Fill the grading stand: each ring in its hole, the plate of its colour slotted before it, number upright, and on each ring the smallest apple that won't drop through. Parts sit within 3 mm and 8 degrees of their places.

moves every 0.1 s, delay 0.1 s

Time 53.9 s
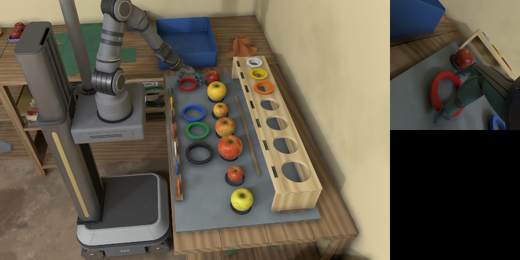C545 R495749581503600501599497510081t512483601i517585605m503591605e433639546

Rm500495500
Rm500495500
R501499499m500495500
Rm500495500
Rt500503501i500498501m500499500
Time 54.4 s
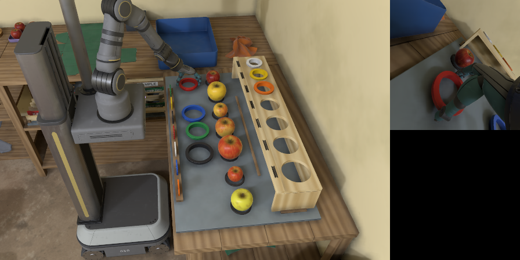C545 R495749581503600500599497510081t513485601i517588605m503584605e433639546

Rt500508502i500495501m500499500
Rt500512503i500493502m500498500
Rm500496501
Ri500492502m500493500
R500498499
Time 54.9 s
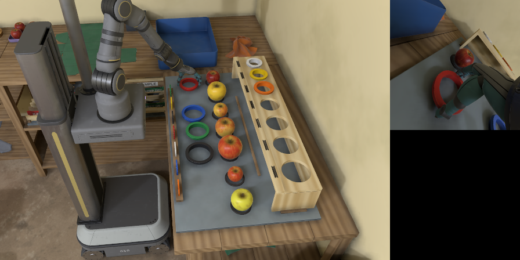C545 R495749581503600500599497510081t513489602i518588605m503586605e433639546

R501489499500501500500m500493500
R503479498500502500500
R507469494500504500500
R512464490500505500500
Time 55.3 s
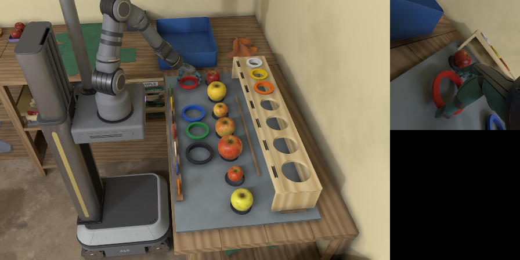C545 R495746581503600500600497509081t513488602i518586605m503585605e432638544

R520461483500506500500
R528460477500507500500
R537461469500509500500
R545463463500511500500
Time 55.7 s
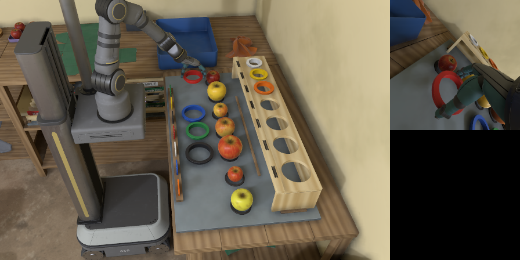C545 R501734576503600500600497502081t513489602i518586605m503585605e431635535

R551467458500513500500t498508502m501494501
R554470455500514500500
R556474453500514500500
R558477452500515500500
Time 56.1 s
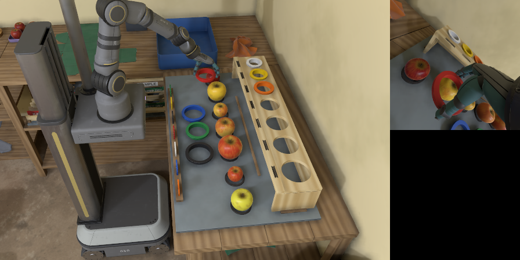C545 R516724564503600500599497489081t512488602i518586605m504585605e432634531

R559481452500515500500
R559483452500515500500
R559486451500515500500
R560488451500515500500
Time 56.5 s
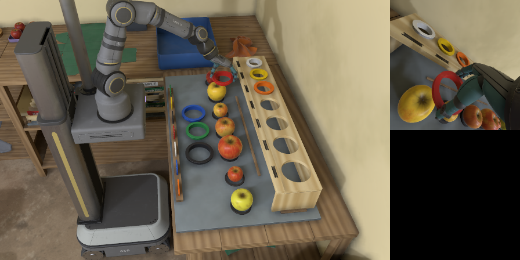C545 R534718550502600500596498473081t512488602i518586605m504585605e439636533

R560490451500514500500
R560492451500514500500t501508502i499493502
R558494452500513499500
R556496453500513499500
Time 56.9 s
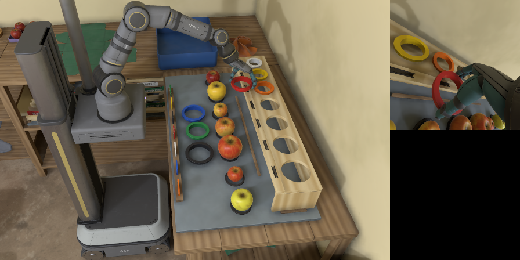C545 R552715535502600499591498459081t512488602i518587605m504585606e451642534

R553499456500511499500
R550501459500510499500
R544504464500508499500
R537507469500506499500
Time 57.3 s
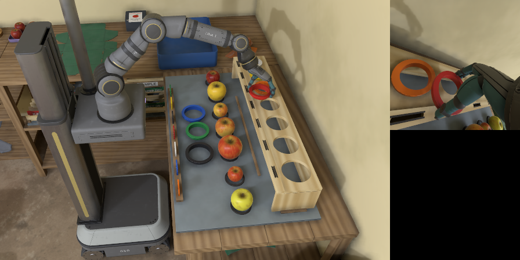C545 R569715522502600499585498448081t513488602i518587605m504585606e465652532

R526511478500504499500
R515514487
R507512494
hold
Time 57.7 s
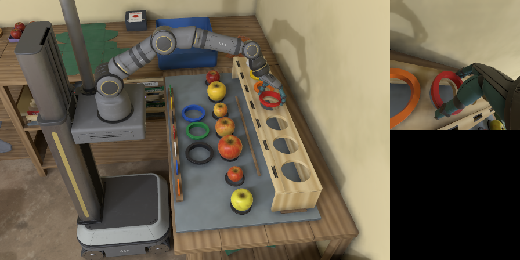C545 R577718515502600499583498444081t513488603i518587605m504585606e474662529

hold
Rt499507501i499491502
hold
hold
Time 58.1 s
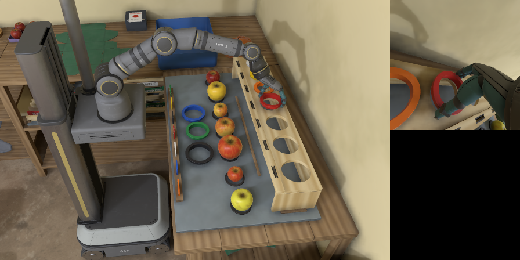C545 R577720515502600499583497444081t513488603i518587605m504585606e475663529

hold
hold
R499500500
hold
hold
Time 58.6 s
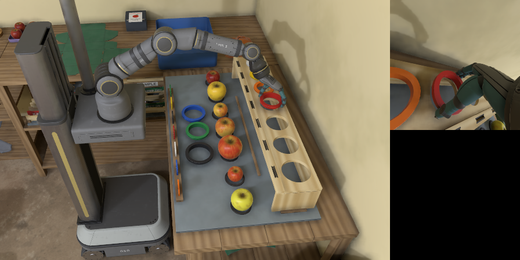C545 R577720515502600499583497444081t513489602i518586605m504585606e475663529

R499499499
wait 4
R500502500499500501500t498507501m500493500
R499504501498500501500
R499505501
